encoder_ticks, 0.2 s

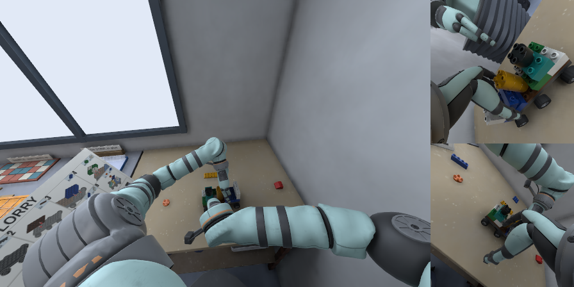R joints 92 -4 -91 98 64 -83 111, 260 230 111, 0 0 -100, 69 73 0, 50, tips 12 -3 104, 12 82 105, 5 36 62. L joints 23 46 -14 96 133 -126 -63, 389 269 66, 17 -15 -97, 68 74 1, 50, tips 13 3 104, 13 -82 105, 5 -36 63. Torso joints 283. Base. Head 40 35. Camera 105 59 623, 58 52 -63, 64 -77 -5
3093,1998,1017,3161,2777,1101,3310,50,12,-3,104,12,82,105,5,36,62,2314,2569,1885,3144,3562,613,1331,50,13,3,104,13,-82,105,5,-36,63,283,0,0,2048,2503,2447

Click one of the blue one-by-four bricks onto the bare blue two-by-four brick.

3093,1999,1016,3162,2777,1102,3309,50,12,-4,104,13,82,105,5,36,62,2282,2561,1926,3162,3555,625,1286,50,12,3,105,13,-82,105,5,-36,62,283,0,0,2048,2503,2447
